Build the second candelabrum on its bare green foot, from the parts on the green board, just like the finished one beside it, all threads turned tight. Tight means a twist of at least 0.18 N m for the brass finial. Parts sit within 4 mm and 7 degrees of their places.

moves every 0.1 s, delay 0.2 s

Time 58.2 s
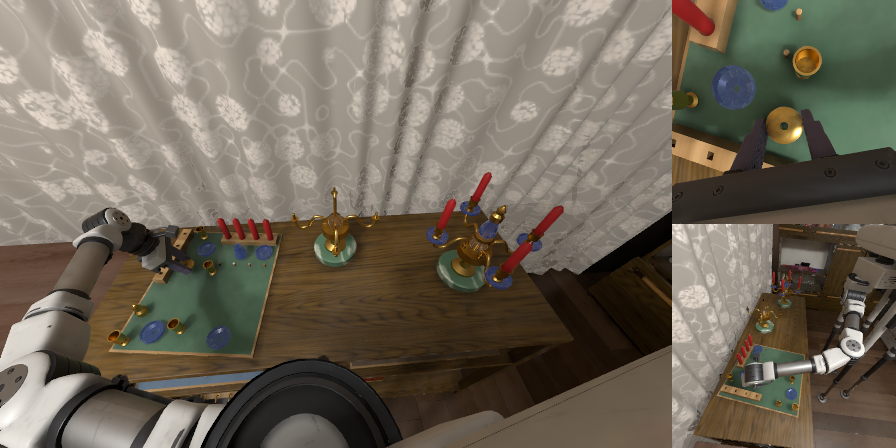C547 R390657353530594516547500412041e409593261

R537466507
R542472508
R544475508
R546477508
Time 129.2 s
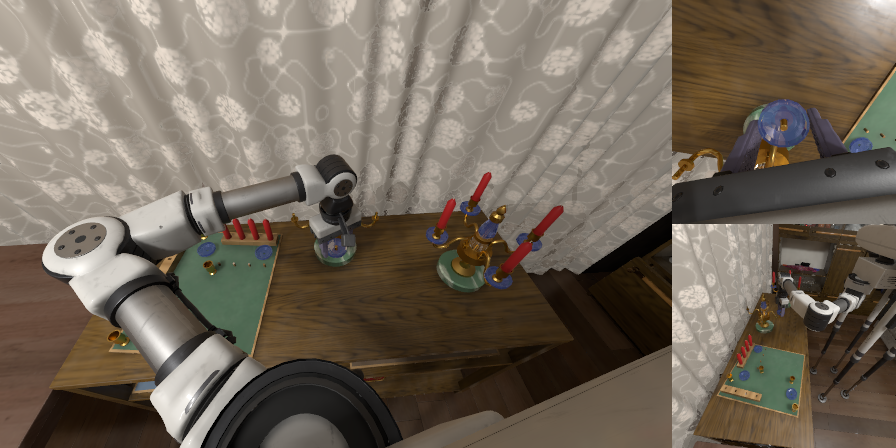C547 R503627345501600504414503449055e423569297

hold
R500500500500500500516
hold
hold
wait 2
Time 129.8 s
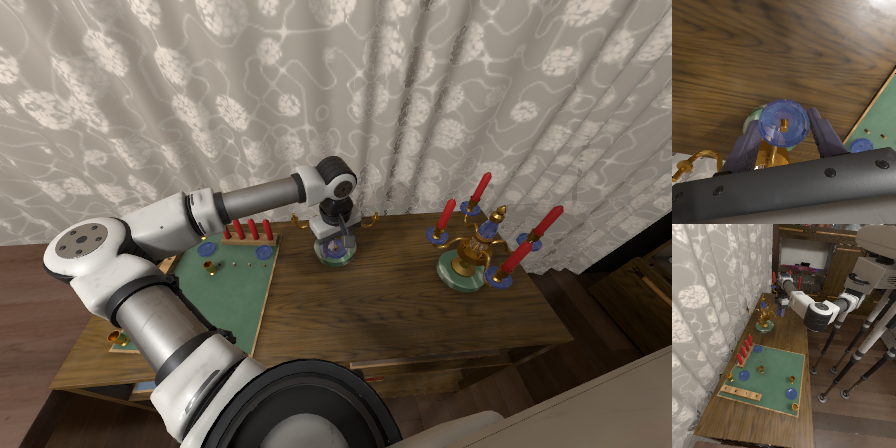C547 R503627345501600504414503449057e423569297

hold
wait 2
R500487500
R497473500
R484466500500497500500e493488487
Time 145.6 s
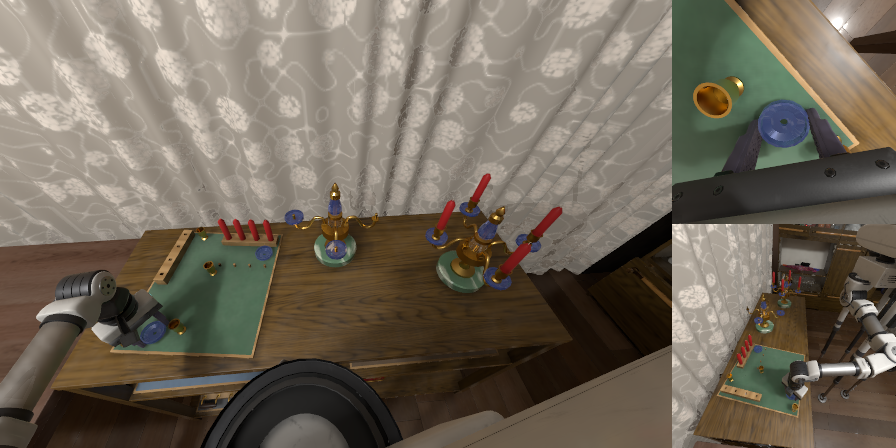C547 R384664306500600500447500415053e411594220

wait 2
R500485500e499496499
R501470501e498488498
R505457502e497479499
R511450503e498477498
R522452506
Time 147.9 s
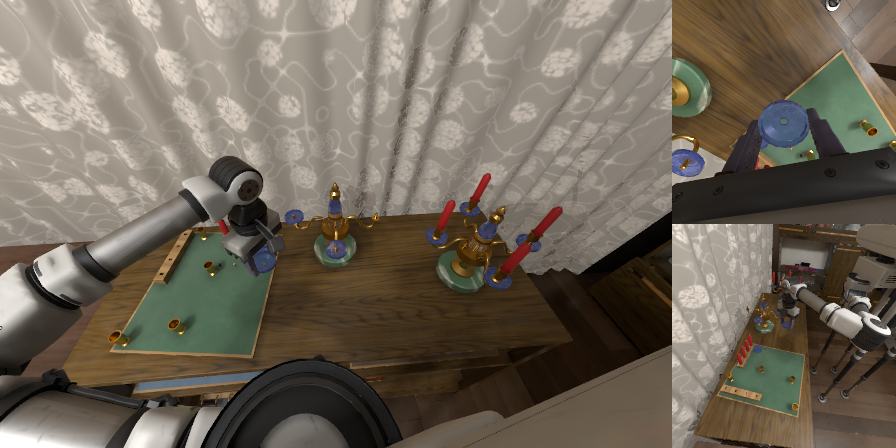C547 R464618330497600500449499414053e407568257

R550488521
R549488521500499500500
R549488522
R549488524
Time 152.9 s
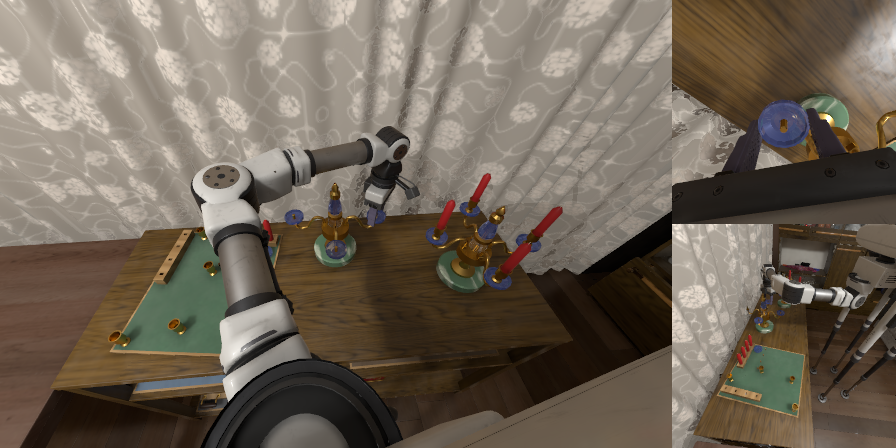C547 R532628375497600501451499413058e457566325

hold
hold
R498487500500499500500
R496473499500497500500
R489463495501493499500
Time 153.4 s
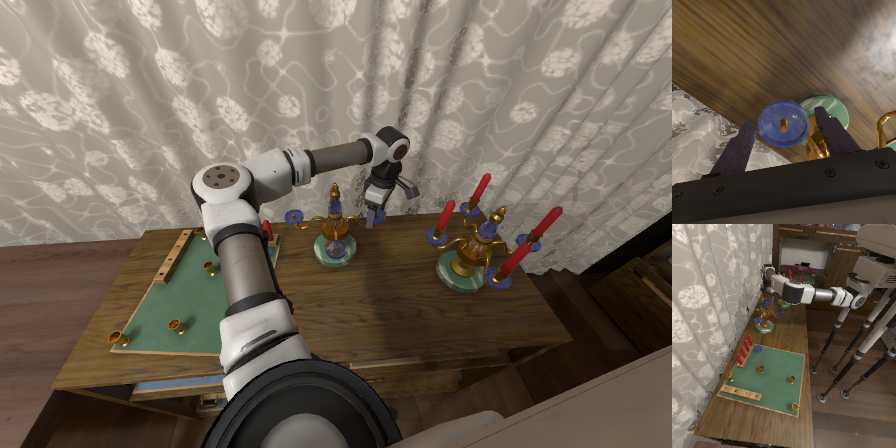C547 R532628375497600501451499413071e457566325

R482459491502488499500
R476458490502484499500
R474460489502482499500
R474461488503482498500
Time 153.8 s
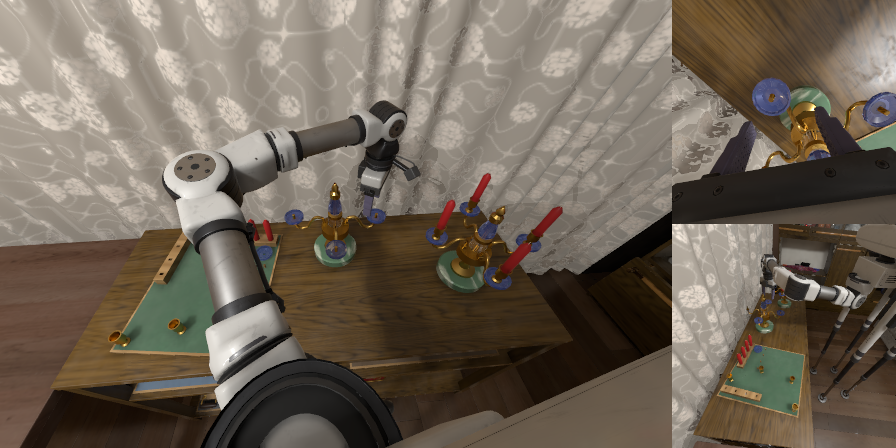C547 R527614373498600502460501408071e453558321

R474462488503482498500
R470468486502482498500
R465477485502483498500
R460490484502483498500
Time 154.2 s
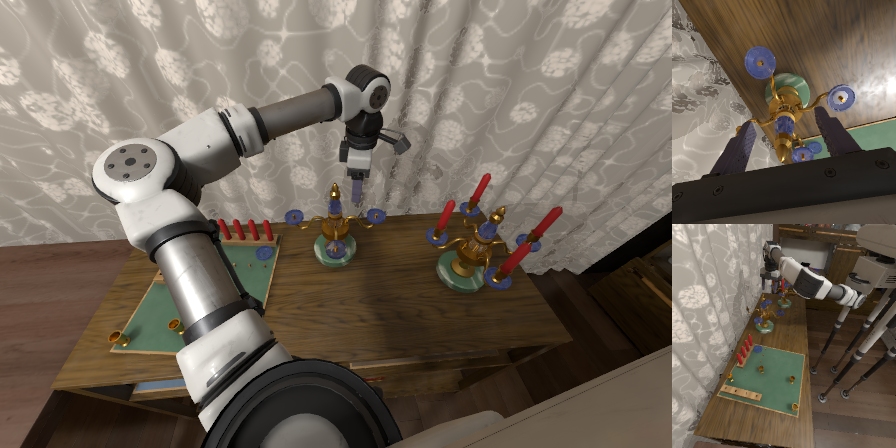C547 R516596368500600506487506401071e443549311

R458503483502482498500e469505466
R460516485501482497500
R463525489501483497500
R466531492502483497500
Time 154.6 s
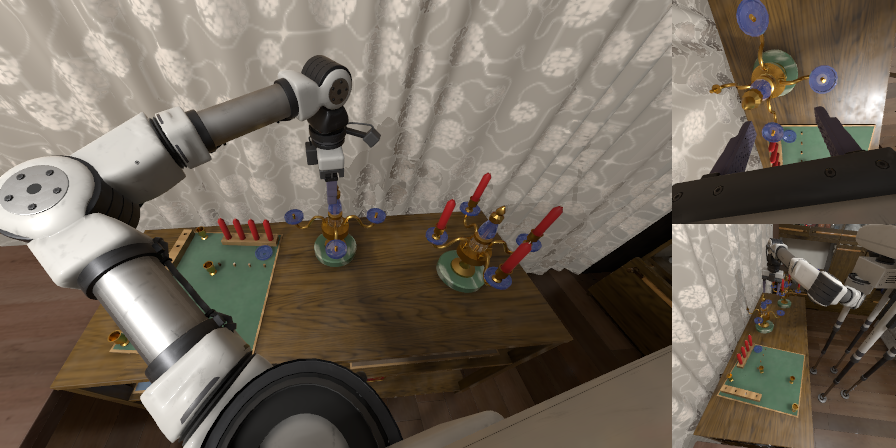C547 R499591361501599510514510401071e430546297

R467535493502482497500
R467535493502482497500
R468535494502483497500
R468536494502483497500
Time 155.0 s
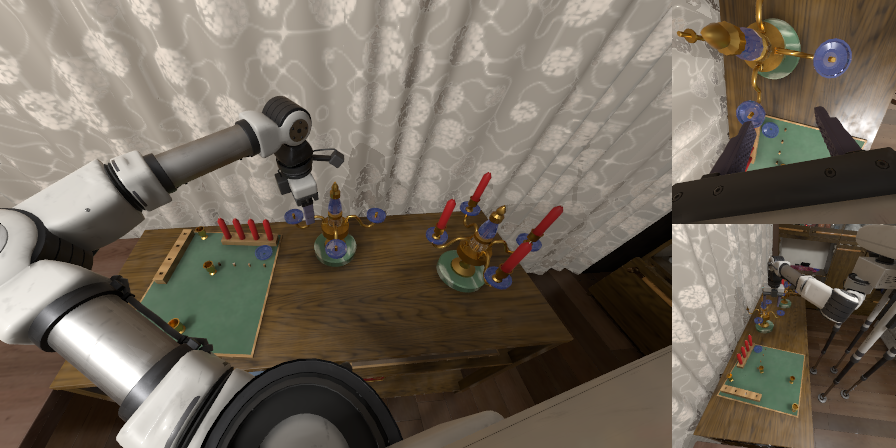C547 R482605357503599513543511410071e419553284

R468536494502483496500
R469536496502483496500
R470537499501482496500
R472537506501482496500
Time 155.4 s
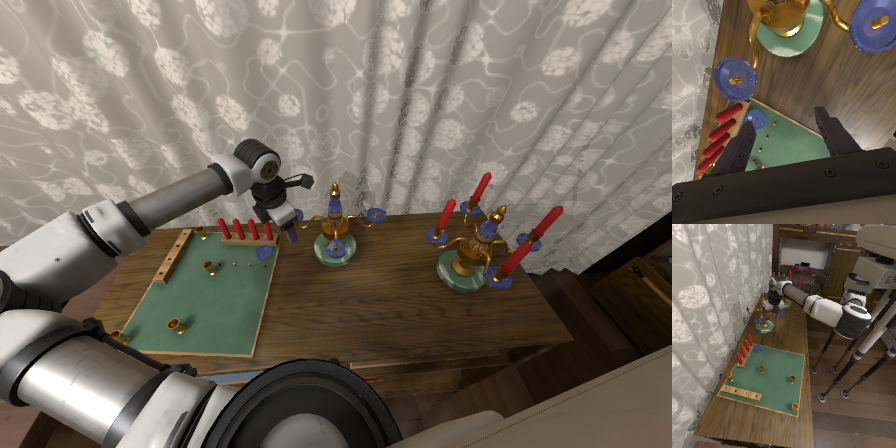C547 R468621355505598517565510425071e412562272

R473537513502483496500
R474536518502483496500
R475535522501483495500
R476534524501483495500
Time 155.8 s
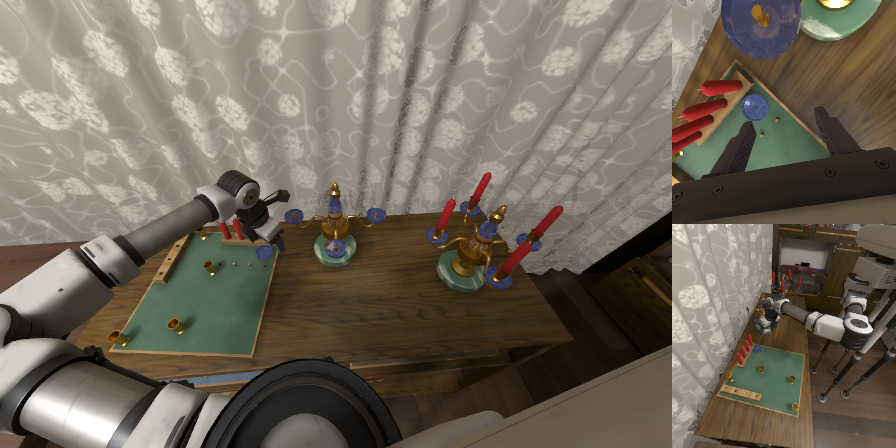C547 R456637358506598521583507445071e409571266

R477533523502484496500
R483530516502489497500
R491524509501494498500
R497513504
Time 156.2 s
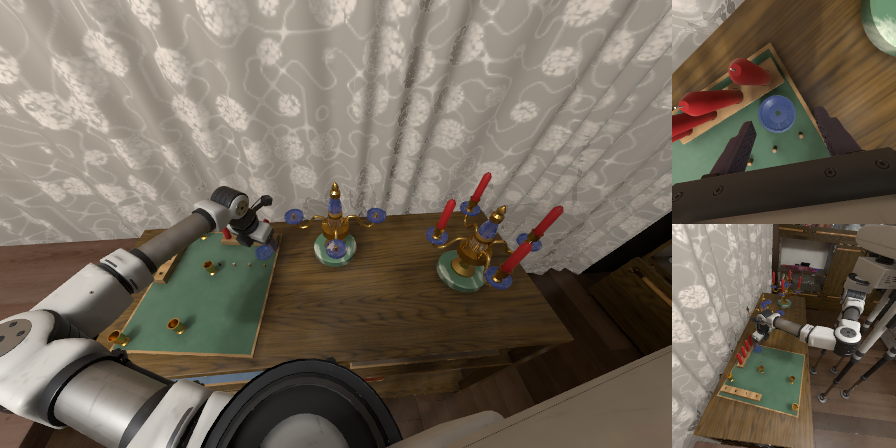C547 R445652368507597524594501467071e410581269

R499504501500499500500
hold
hold
hold
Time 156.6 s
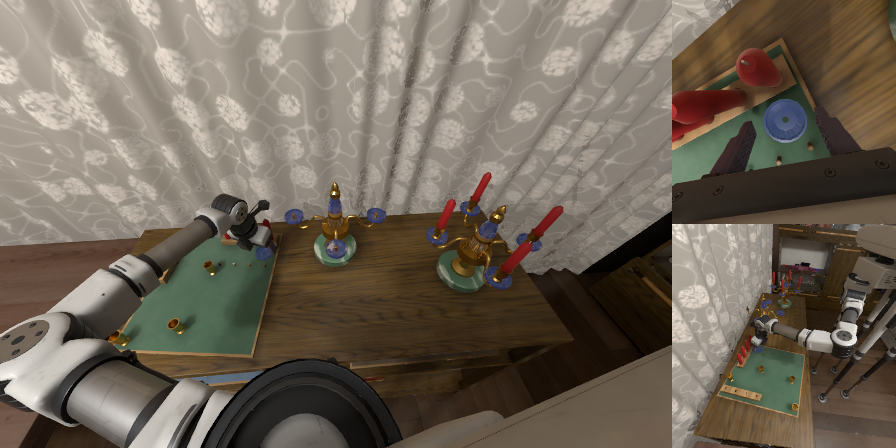C547 R444657370508597524596500471071e410586270

R500506500
R500512500501500501500
R501513501
R500510501
R500506500
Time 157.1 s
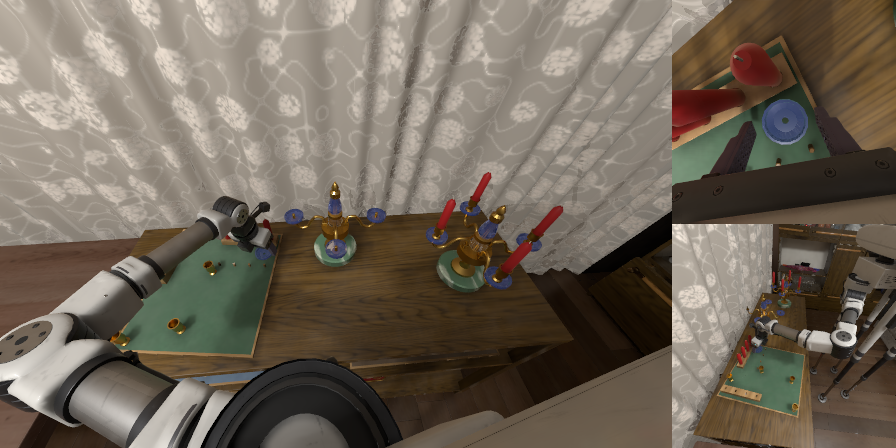C547 R444660370507597525596500471071e410587270

hold
hold
R500500500500500500495
hold
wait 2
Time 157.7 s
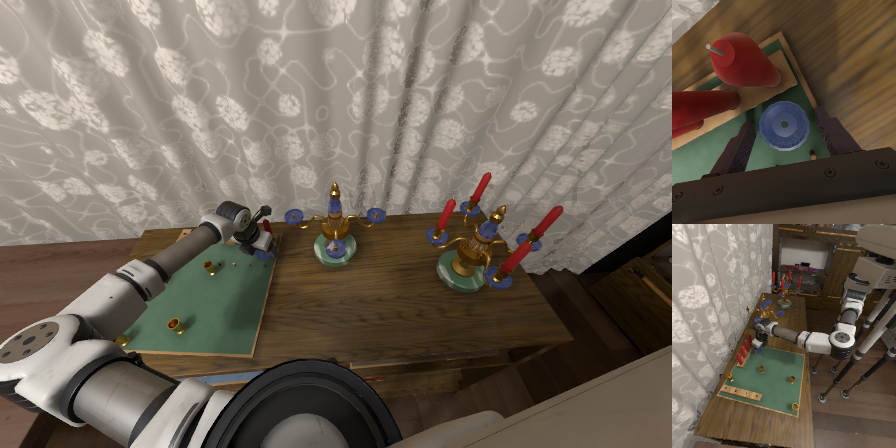C547 R444663370507596525596501471071e410588270

R500500500500500500495
hold
R500500500500500500495
hold
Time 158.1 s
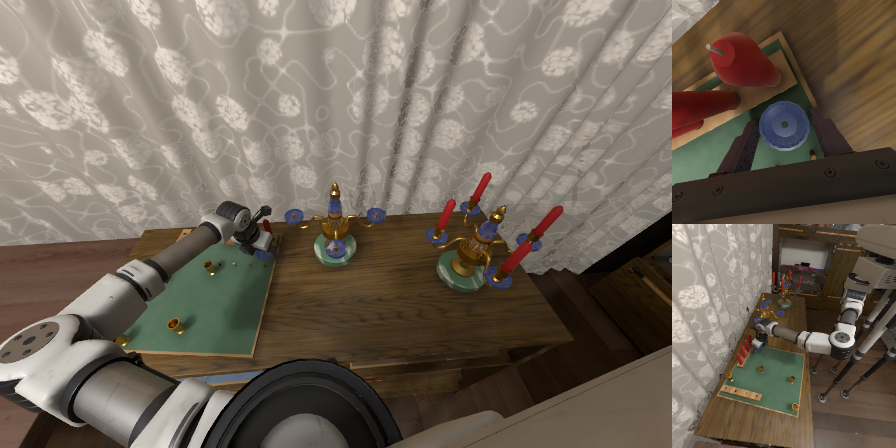C547 R444663370507596525596501471061e410588270

R500500500500500500495
hold
hold
hold
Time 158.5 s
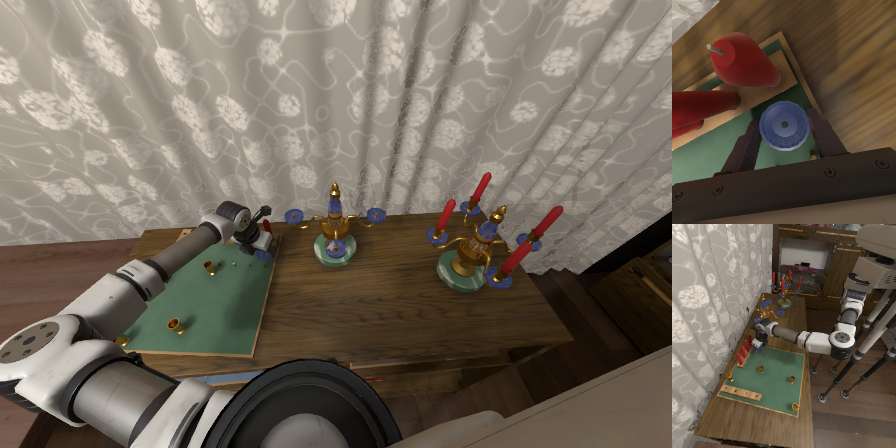C547 R444663370507596525596501471054e410588270

R500487500500500500495
R500472500
R500458500e498483498
R500450500e498479497
R500447500
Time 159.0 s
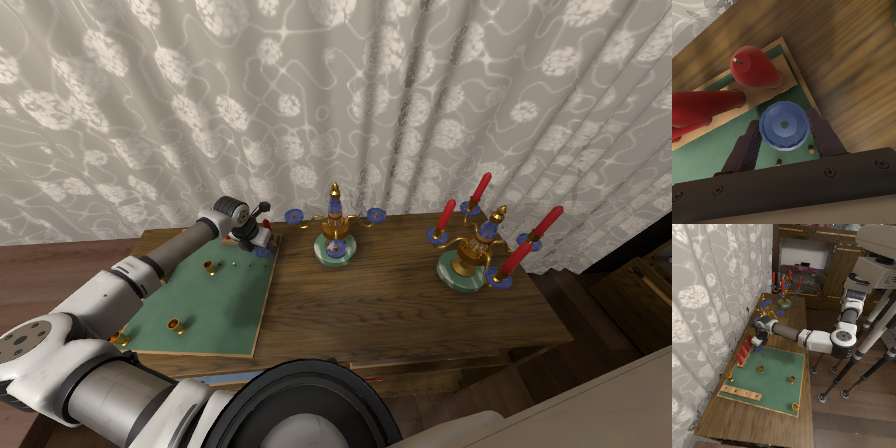C547 R444657370507596525596501471054e410585270

R502447501
R508450505499501500500
R515452509499502500500
R523456514499503500500
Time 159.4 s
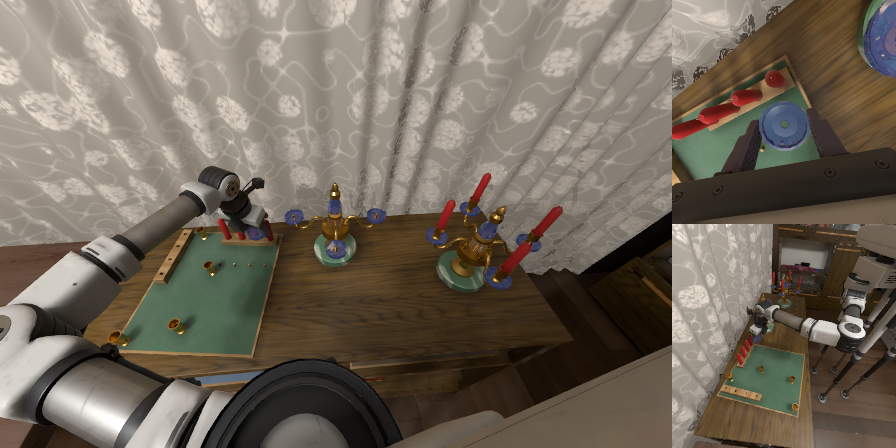C547 R444635370507596525596501471054e409575269

R530462518499504500500
R536470522499505500500
R540476524499504500500
R543482525499504500500
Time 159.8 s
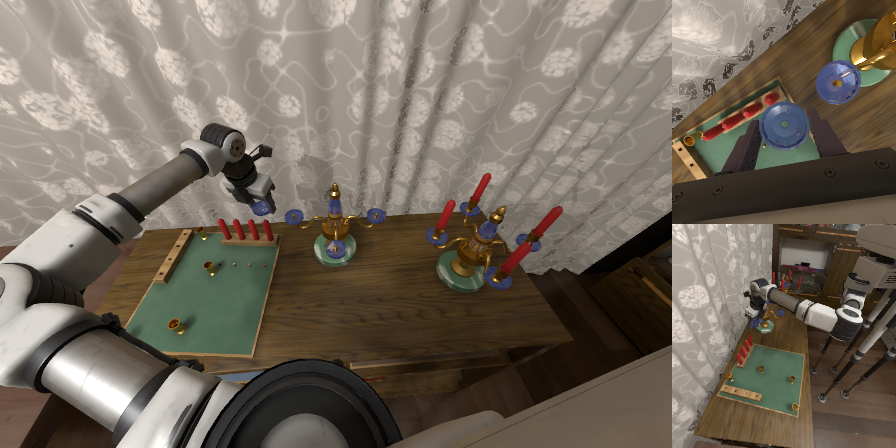C547 R454616375508597524594500466054e413565278

R544486526500504500500
R544487527500504499500
R545489527499504499500
R545496526499505500500
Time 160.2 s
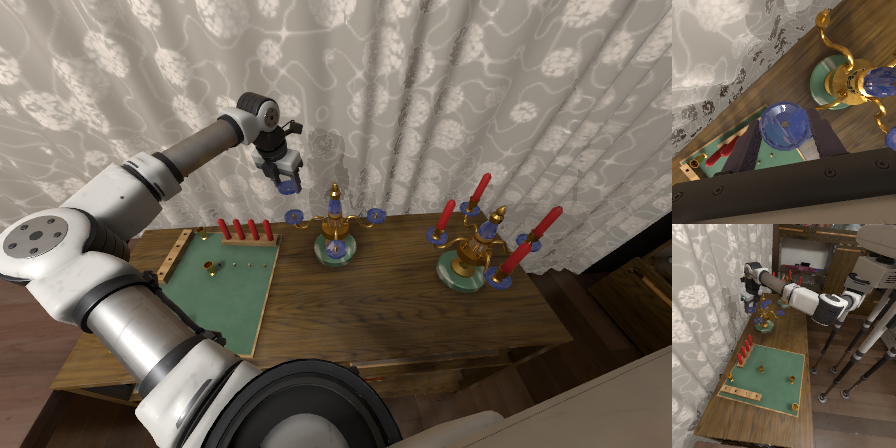C547 R472607386509597521592500460054e423560294

R543506525500505500500
R537521522500504500500
R528532517
R516533510500501500500
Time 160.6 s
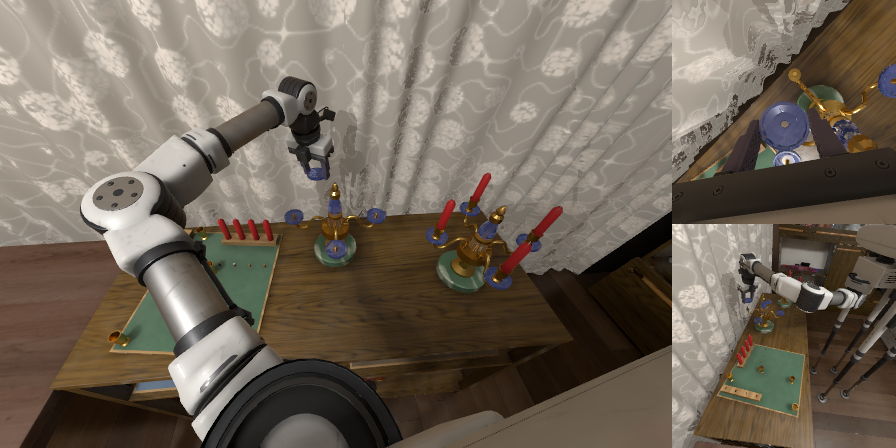C547 R492605397512597519589499454054e436559310

R506528503
R500516500
hold
hold
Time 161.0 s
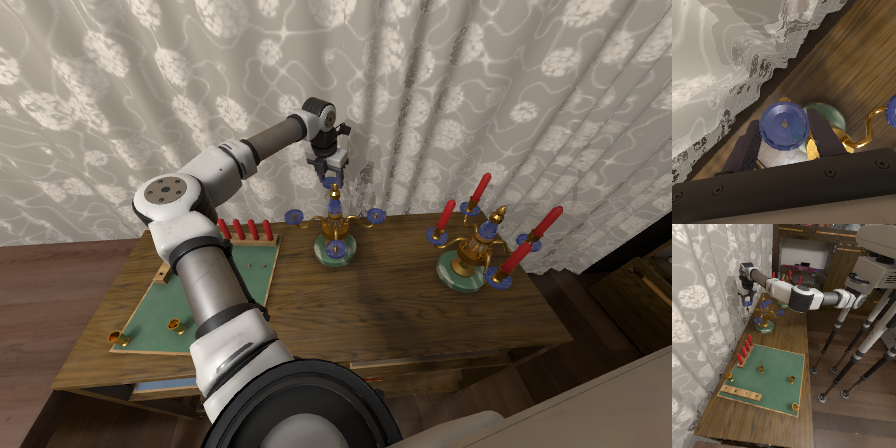C547 R500619402512598518588498452054e442565316

hold
R500500501
R502500503
R503501504
R503501504
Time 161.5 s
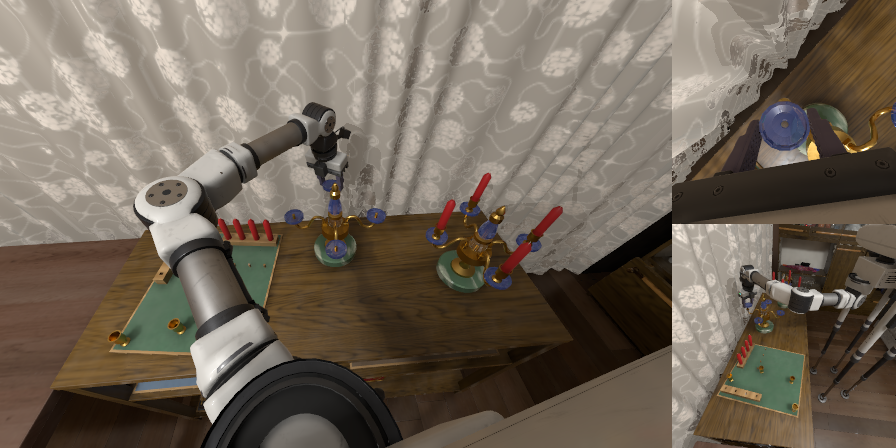C547 R500620402512598519588498452054e442566316

R503501504
R503500504
R503501504
R503502504
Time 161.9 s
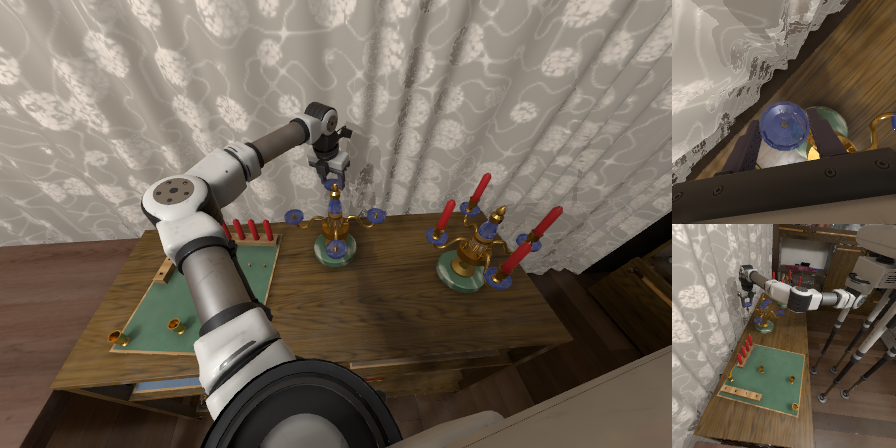C547 R501620404512598518588498452054e444566317

R502503503
R501504501
R500505500
R499505500
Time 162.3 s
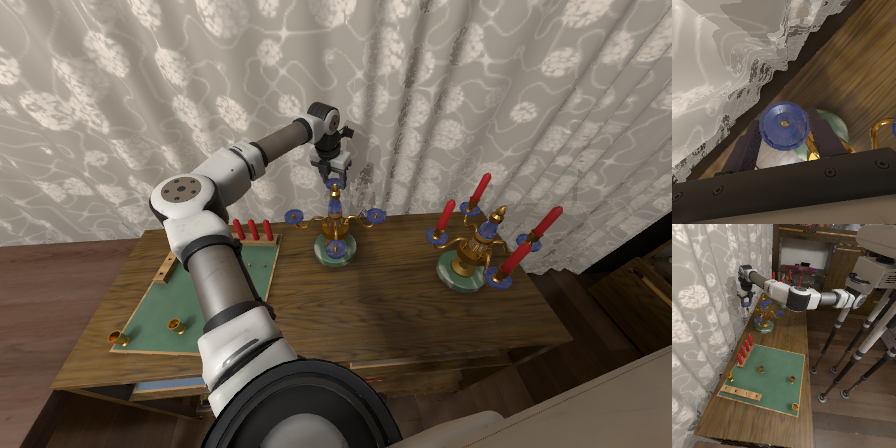C547 R502621405512598518588498452054e445567318

R499505500
R500505499
R500505499
R500504500
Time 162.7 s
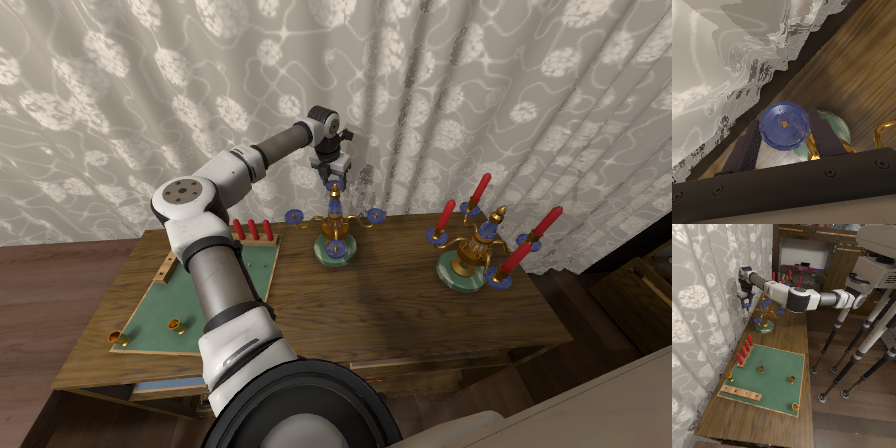C547 R502623405512598518588498452054e445568318

R500504500
R501505500
R500505500
R500505500
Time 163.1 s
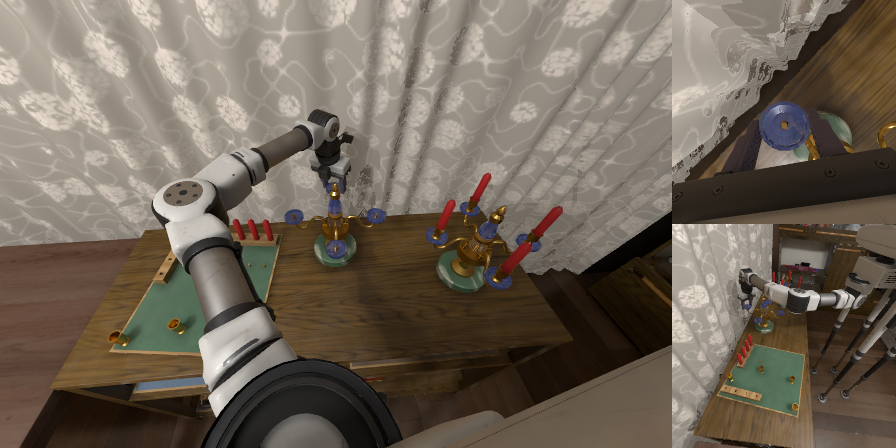C547 R502625405512598519588498452054e445569318

R500504500
hold
hold
R500501499500500500517
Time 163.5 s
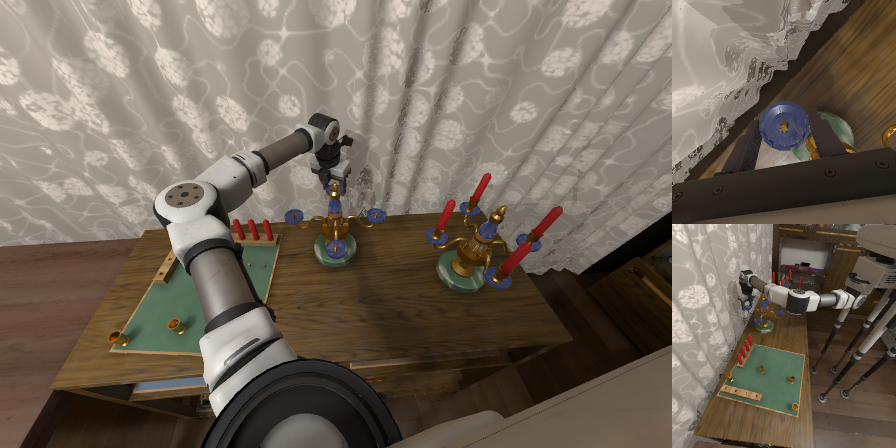C547 R502627405512598519588499452054e445570319

hold
R500500500
hold
hold
R500500500
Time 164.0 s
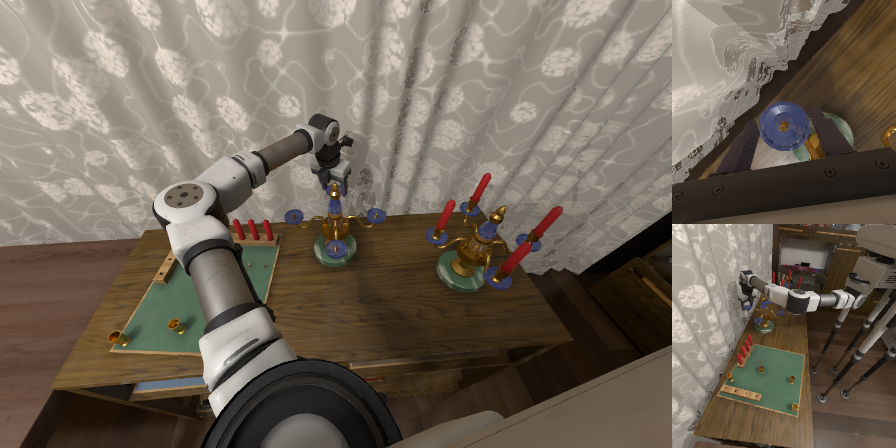C547 R502628405512598519588499452069e445570318

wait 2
R500487500
R500473500
R496460498
R490457494
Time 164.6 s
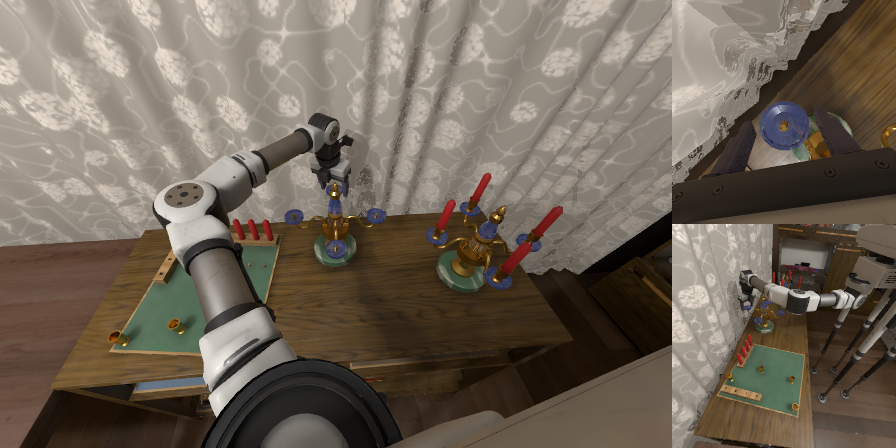C547 R502626405512598519588498452071e445569318

R475470486498499500500
R462489478497498501500
R456503475497497501500
R455509474497497501495
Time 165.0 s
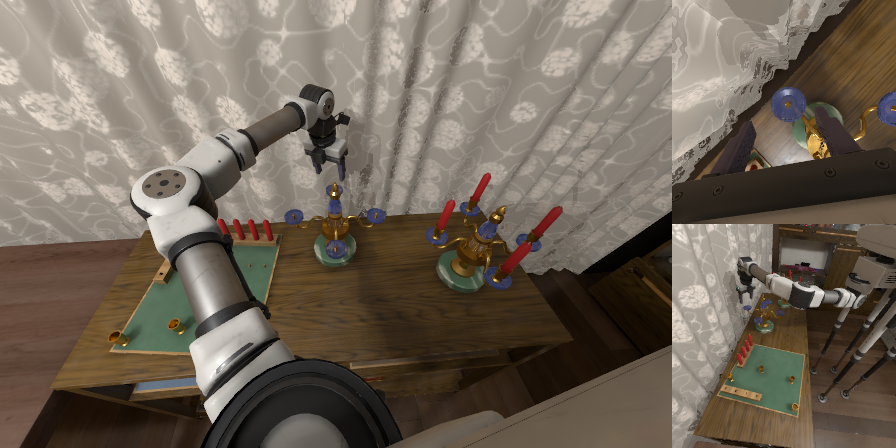C547 R497610402512598518588498453071e442561315

R455511474497497501500
R455512474497498501500e474508471
R455513474497498501500
R456513474497497502495
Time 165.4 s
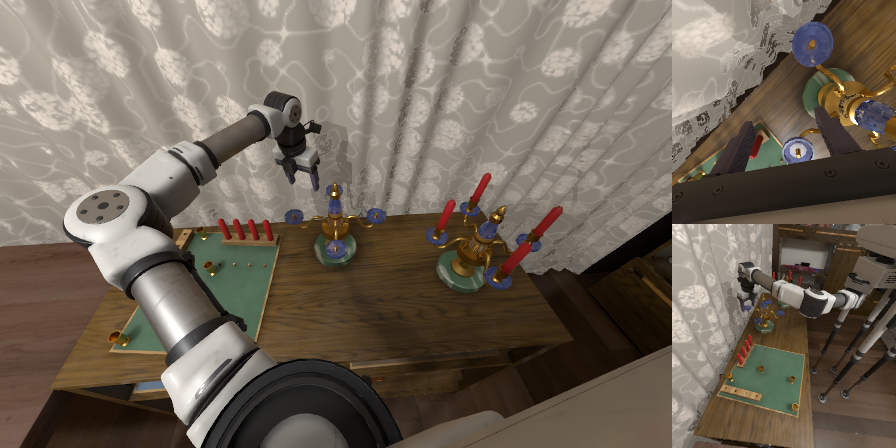C547 R477612391509598515590498457070e429561302

R456514474497497502500
R456515475497497501495
R456516475497497501500
R457517475496498502495
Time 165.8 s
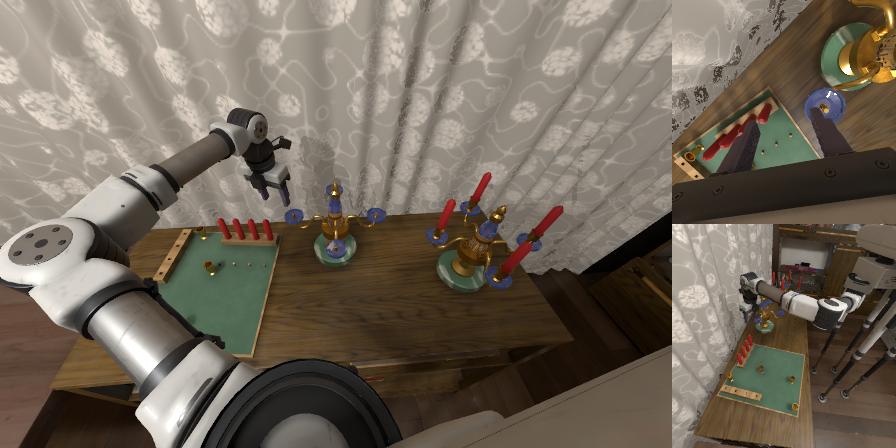C547 R458618380506599511592498460061e419564289

R457517475497498502500
R457518476497497501495
R457519475497497501500
R458519475497497502496
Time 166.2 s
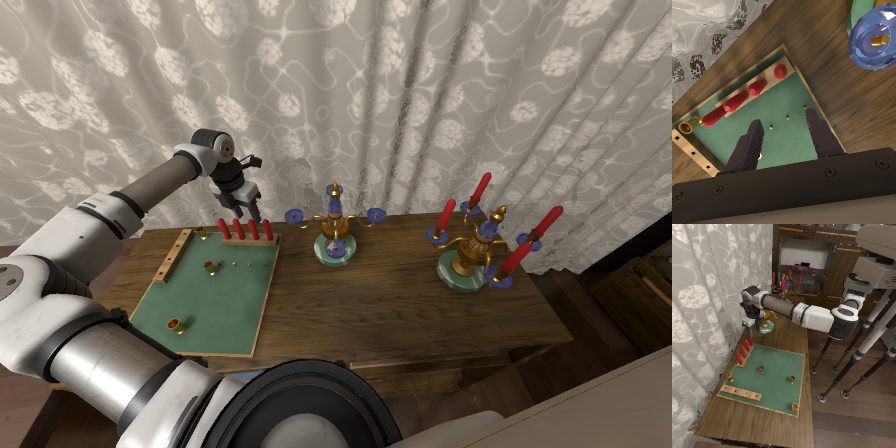C547 R439625369504600507593499464051e413566277

R458519476497498502500
R459521477497498502500
R464527479498497502500
R471534483
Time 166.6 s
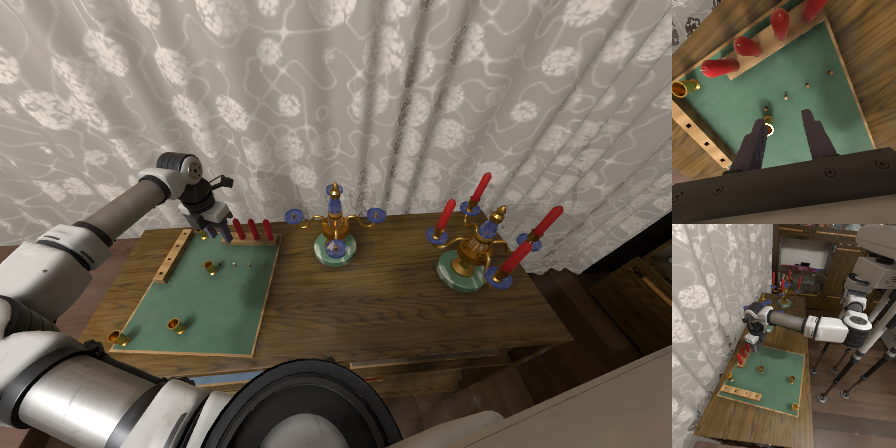C547 R420633359502600503595499468042e409569267

R483533491499499501500
R494527497
R500515500
hold
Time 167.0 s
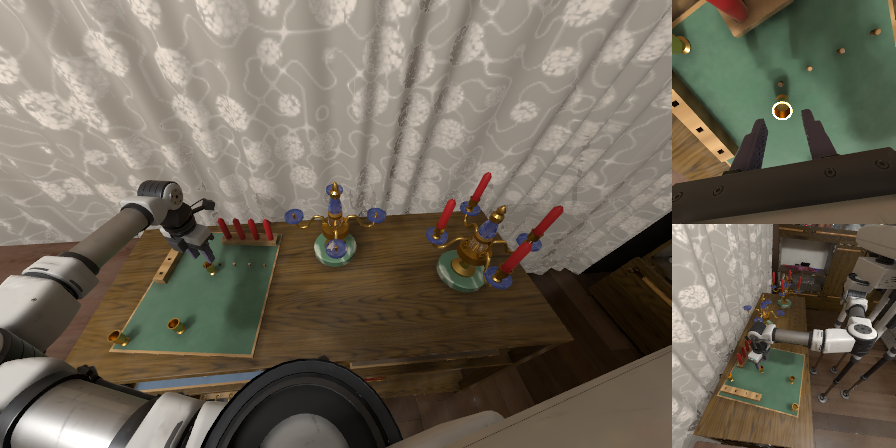C547 R407647352500600500596500470042e408575261

hold
R500509500
R499519500
R499520501
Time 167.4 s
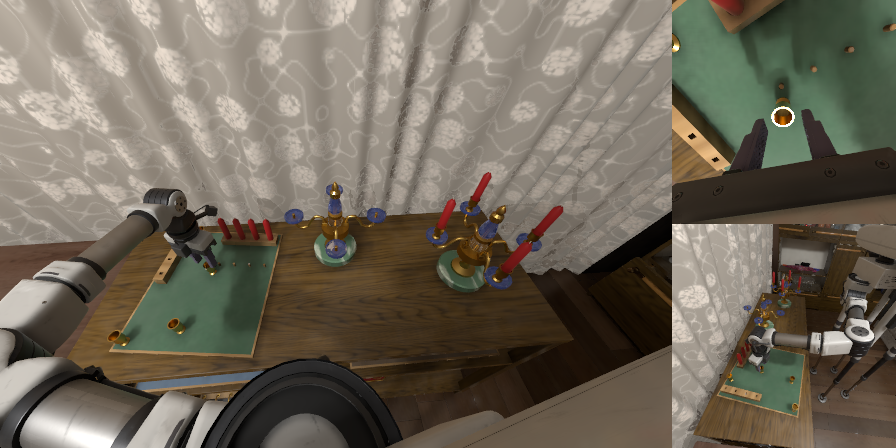C547 R407651351500600500596500471042e408577262

R500515501
R500509500
hold
hold
